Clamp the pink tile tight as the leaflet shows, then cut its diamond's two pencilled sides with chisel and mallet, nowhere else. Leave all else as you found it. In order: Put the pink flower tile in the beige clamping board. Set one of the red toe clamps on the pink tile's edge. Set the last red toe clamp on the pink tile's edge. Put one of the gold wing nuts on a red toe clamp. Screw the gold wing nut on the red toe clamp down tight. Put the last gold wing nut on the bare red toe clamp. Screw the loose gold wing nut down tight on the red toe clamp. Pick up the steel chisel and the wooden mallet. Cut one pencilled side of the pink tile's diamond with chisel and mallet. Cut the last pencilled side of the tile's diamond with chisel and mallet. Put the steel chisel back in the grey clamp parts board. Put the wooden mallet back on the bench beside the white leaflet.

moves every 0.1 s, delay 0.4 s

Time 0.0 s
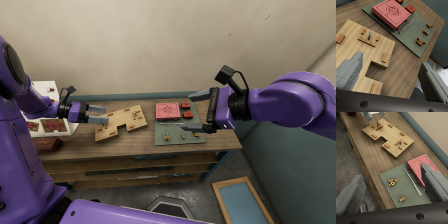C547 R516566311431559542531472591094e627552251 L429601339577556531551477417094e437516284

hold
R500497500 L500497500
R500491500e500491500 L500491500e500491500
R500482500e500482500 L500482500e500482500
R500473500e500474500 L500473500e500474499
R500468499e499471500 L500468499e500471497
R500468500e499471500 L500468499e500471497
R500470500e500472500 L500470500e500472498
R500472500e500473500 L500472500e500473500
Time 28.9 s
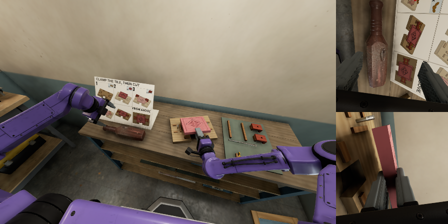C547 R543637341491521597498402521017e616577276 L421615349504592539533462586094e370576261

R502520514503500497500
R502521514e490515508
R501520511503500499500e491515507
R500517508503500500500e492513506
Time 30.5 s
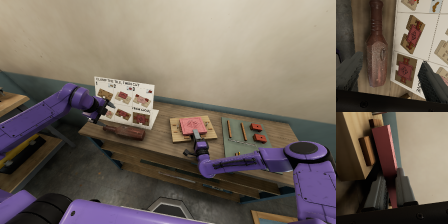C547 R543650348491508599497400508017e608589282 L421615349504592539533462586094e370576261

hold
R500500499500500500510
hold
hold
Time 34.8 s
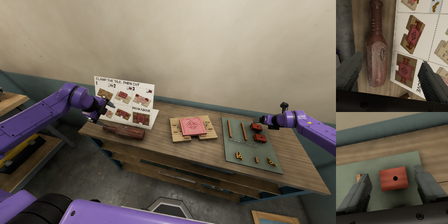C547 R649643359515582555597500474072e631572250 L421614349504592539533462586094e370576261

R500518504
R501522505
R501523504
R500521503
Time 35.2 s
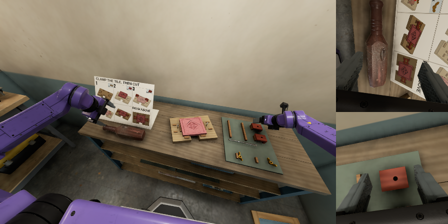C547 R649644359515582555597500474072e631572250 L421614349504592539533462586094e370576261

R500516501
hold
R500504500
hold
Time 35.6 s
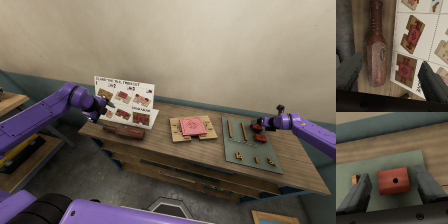C547 R649650361514582555597500475072e630574253 L421614349504592539533462586094e370576261

R500501500500500500460
R500500500500500500460
R501500499500500500460
R501500499500500500490
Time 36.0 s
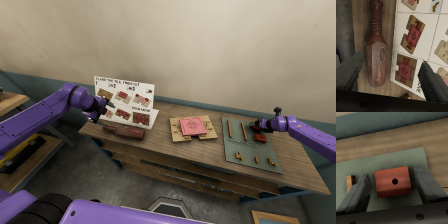C547 R649654361514582555597500475072e630576254 L421614349504592539533462586094e370576261

R501500499500500500490
R501500499500500500490
hold
hold
hold
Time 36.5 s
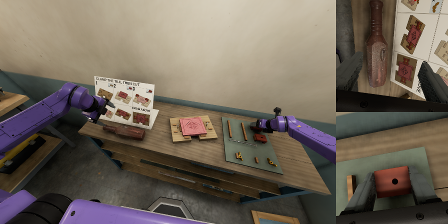C547 R649654361514582556597500475055e630576254 L421614349504592539533462586094e370576261

hold
R499486500
R496473500500499500500
R481461501500497500500
R464458500500496500500
R447465501500494500500
R435474501500493500500
R429483501500492500500
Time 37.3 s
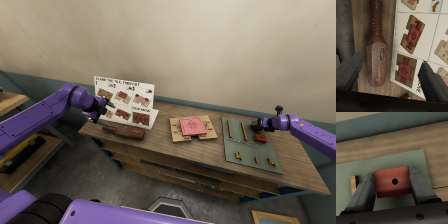C547 R649649361514582556597500476055e630574253 L421614349504592539533462586094e369576261

R427486502500491500500
R426489502500491500500
R425491501500491500500e494493514
R424493501500491500500e492494518
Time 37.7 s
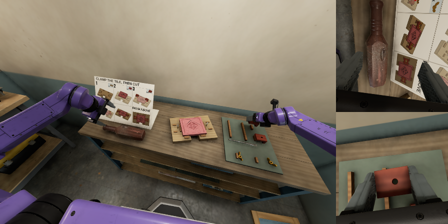C547 R632639361511582557598500482055e631570250 L421614349504592539533462586094e370576261

R424495501500491501500e490493521
R425497501500491501500e486494527
R425498501500492500500e485493527
R426500501500492500500
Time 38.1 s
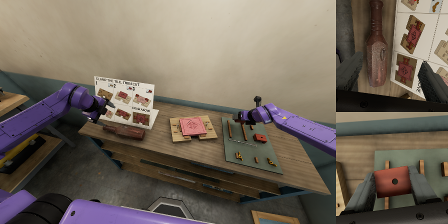C547 R608635362505582557600499492055e630567253 L421614349504592539533462586094e370576261

R430502501500492500500
R442509500500493500500
R458515500500495500500
R476514499500497501500
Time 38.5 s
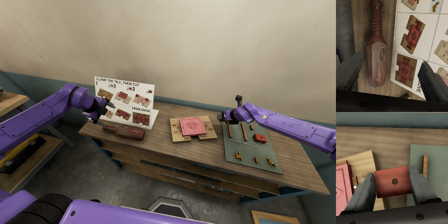C547 R584635363500582558600500501055e626565261 L421615349504592539533462586094e370576261

hold
hold
hold
R500500500
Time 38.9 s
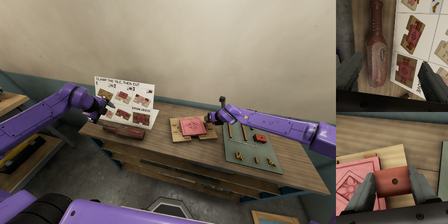C547 R566637363496582557600499508055e620564270 L421615349504592539533462586094e370576261

hold
hold
hold
R501501500
hold
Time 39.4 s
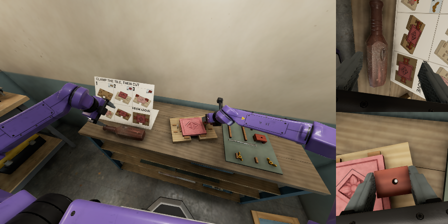C547 R564639363495582557600500509055e619565272 L421615349504592539533462586094e370576261

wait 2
R500505501500500499500
R500509500
R500513500
R500513500
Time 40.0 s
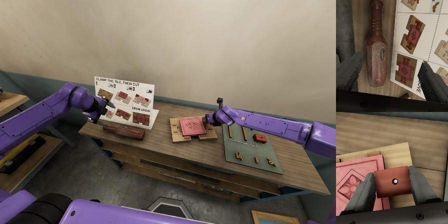C547 R564639363495582557600500509055e619565272 L421615349504592539533462586094e370576261

R500513500
R499513500
R500514500
R500514499
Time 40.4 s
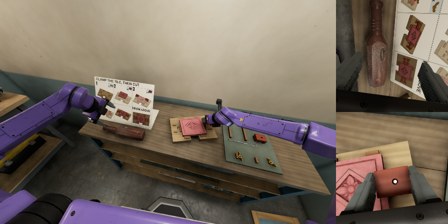C547 R564642363495582557600499509055e618566272 L421615349504592539533462586094e370576261

R500510499
hold
R500501500
hold
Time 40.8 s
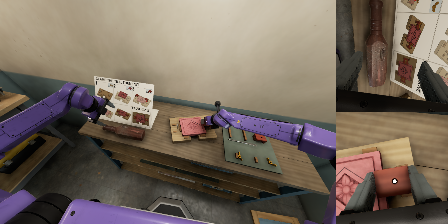C547 R564646363495582557600499509055e617568273 L421615349504592539533462586094e370576261

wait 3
R500498500500500500514
R500497500
R500490500
R500479500
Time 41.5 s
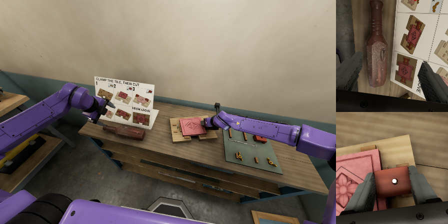C547 R564648363495582557600499509055e617569274 L421615349504592539533462586094e370576261

R503466499500502500500
R509456498500506500500
R518458496500511500500
R527470494500517500500
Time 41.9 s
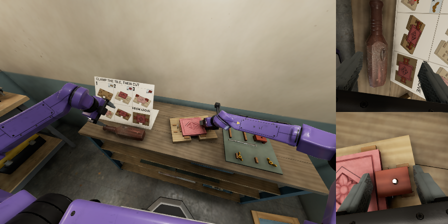C547 R564647363495582557600499509069e617569274 L421615349504592539533462586094e370576261

R533484492499521500497
R537492491499524500500
R538496490500525500500
R537496490500525499500
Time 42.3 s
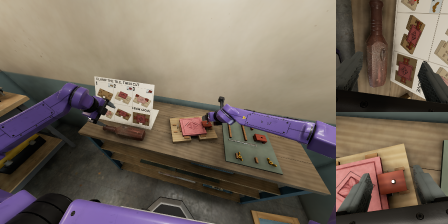C547 R566637363497582558600499506069e619563270 L421615349504592539533462586094e370576261

R537497490500525499500
R537496490500525499500
R538497490500526500500
R538498489500526500500
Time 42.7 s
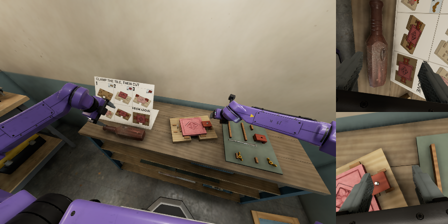C547 R578631360512582556598500479066e621561266 L421615349504592539533462586094e370576261

R538499489500525500500
R537499488500525499500
R536500488500525499500
R536501488500525499500
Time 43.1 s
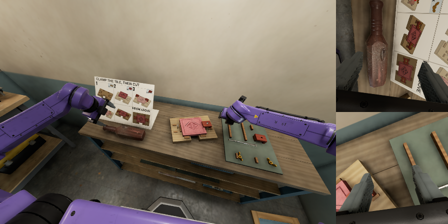C547 R590630357527582550588499453066e622560264 L421615349504592539533462586094e370576261

R536501489500525500497
R536501489500525500500
R536502488500525500500
R536503487500525500500
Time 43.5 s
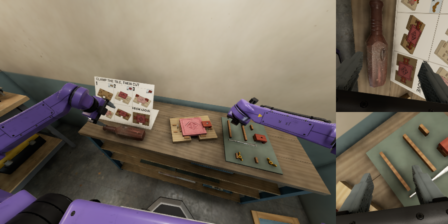C547 R602630353540582541571500430066e623559263 L421615349504592539533462586094e370576261

R535504487500525499500
R535505487500525499500
R535505488500525500500
R535506488500525500500
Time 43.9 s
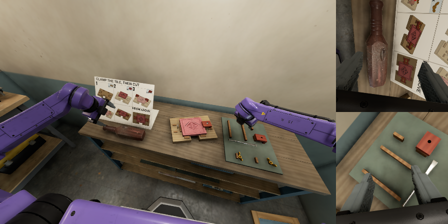C547 R614630349550582528549500413063e623559263 L421615349504592539533462586094e370576261

R534506487500525500500
R534506487500525500500
R534508487500524500500
R534514487500524500500
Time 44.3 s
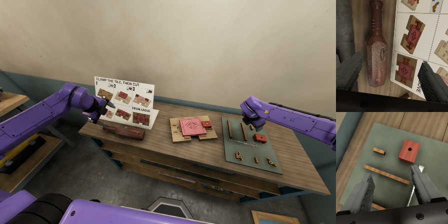C547 R624631345556582515526500404063e623560264 L421615349504592539533462586094e370576261

R530521489500520499500
R523529492500514499500
R515527495500508500500
R507519497
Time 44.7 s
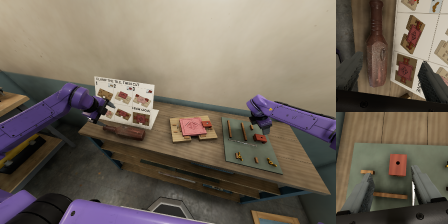C547 R636634341557582497495500400063e622561265 L421615349504592539533462586094e370576261

hold
hold
hold
hold
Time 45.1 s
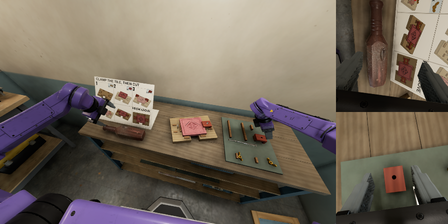C547 R645642338556582486477500403063e621566268 L421615349504592539533462586094e370576261

R502508500
R504515500
R504521500
R503523500500500500497
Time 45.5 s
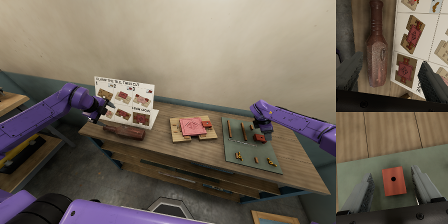C547 R645644338556582486475500403063e622567268 L421615349504592539533462586094e370576261

R502522500
R501519500
R500513500
hold
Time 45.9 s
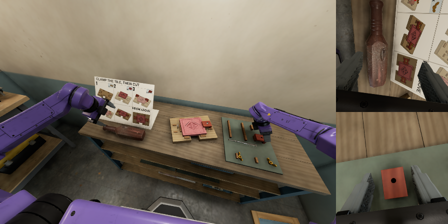C547 R646648337556582486475500403063e621569269 L421615349504592539533462586094e370576261

hold
R500500500501500500460
R500500499500500500460
R501500500500500500490
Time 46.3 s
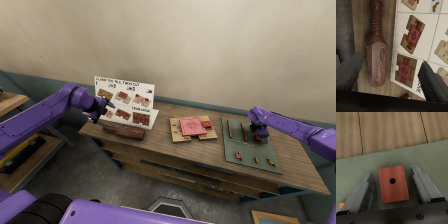C547 R647654337556582485475499403063e620572270 L421615349504592539533462586094e370576261

R500500500500500500490
R500500500500500500490
hold
hold
hold
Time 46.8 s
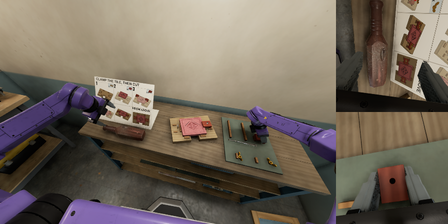C547 R647655337556582486475500403043e621572270 L421615349504592539533462586094e370576261

hold
R500487500
R498474500500498500500
R490464503500491500500
R480462505500483500500
R470470508500474500500
R463481510500467500500e511491480
R459490511500463500500
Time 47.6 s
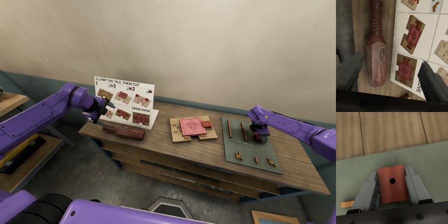C547 R647652337556582486476500403043e621571269 L421615349504592539533462586094e370576261

R456494512500461500500
R455495512500461500500
R454494511500461500500
R453495511500461500500
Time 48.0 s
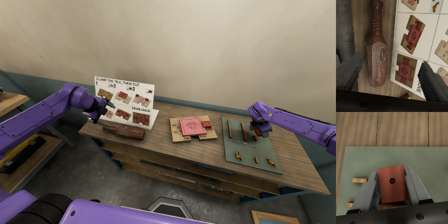C547 R639641340557582500500500400043e624565264 L421615349504592539533462586094e370576261

R453495511500461500500
R452495510500461500500
R451495510500461500500
R450495509500461501500
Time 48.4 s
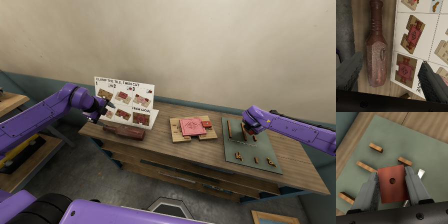C547 R624640344552582524543500410043e627564258 L421615349504592539533462586094e370576261

R450495509500461501500
R449496509500461501500
R448496509500461501500
R447496508500460501500
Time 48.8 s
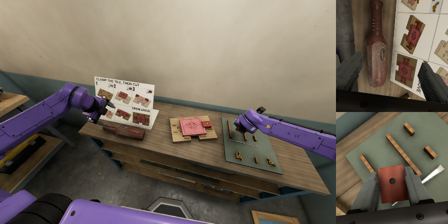C547 R609638347537582544577499436043e628564255 L421615349504592539533462586094e370576261

R447496507500460501500
R446497506501460501500
R446497506501461501500
R446498506500461501500
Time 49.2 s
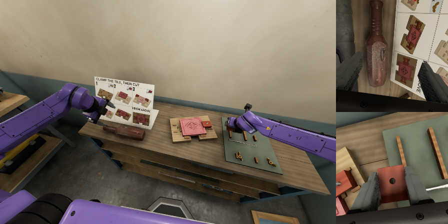C547 R592637350515582555597499475043e629565254 L421615349504592539533462586094e370576261

R445498506500461500500
R444498505500461500500
R443498505500461501500
R443499504500461501500
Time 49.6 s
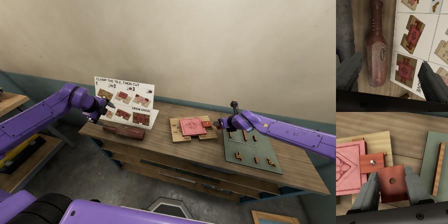C547 R575636352489582556598500519043e627564257 L421615349504592539533462586094e370576261

R443499504500461501500
R443500503500460501500
R443500503500460501500
R443499502500460501500
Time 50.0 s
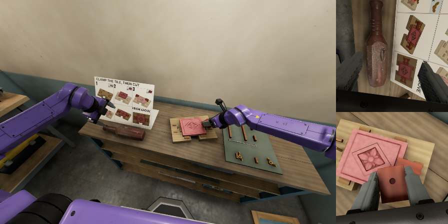C547 R557635354467582546581499559043e623563265 L421615349504592539533462586094e370576261

R444499502500461501500
R447499501500463501500
R453501501500467501500
R463508501500474501500
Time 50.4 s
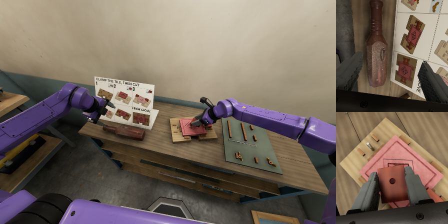C547 R539635355451583527548499588043e615566276 L421615349504592539533462586094e370576261

R474515500500481501500
R486514500
R494509500
hold
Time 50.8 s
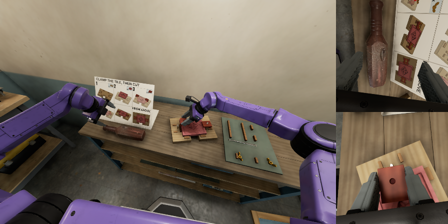C547 R522635356443582504508500600043e602571288 L421615349504592539533462586094e370576261

hold
hold
R500505500500499499500
R500510500
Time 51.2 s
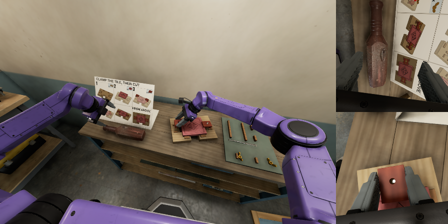C547 R515639356443582495491500600043e594575292 L421615349504592539533462586094e370576261

R501513500
R501513500
R501513500
R500513500
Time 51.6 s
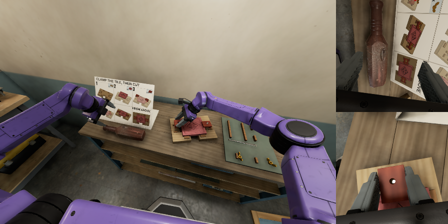C547 R515640356443582494491500600043e594575292 L421615349504592539533462586094e370576261

R500513500
R500513500
R500510500
hold
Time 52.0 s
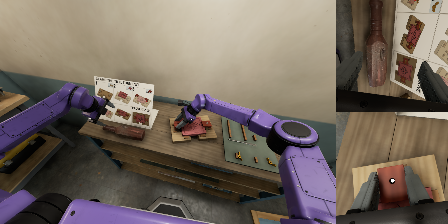C547 R515645356444582494490500600043e593577293 L421615349504592539533462586094e370576261

R500502500
hold
hold
hold
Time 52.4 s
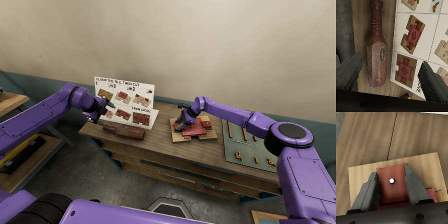C547 R515649356444582494490500600043e592579293 L421615349504592539533462586094e370576261

hold
R500499500500500500514
R500497500
R500493500
R500483500
R501472499500501500497
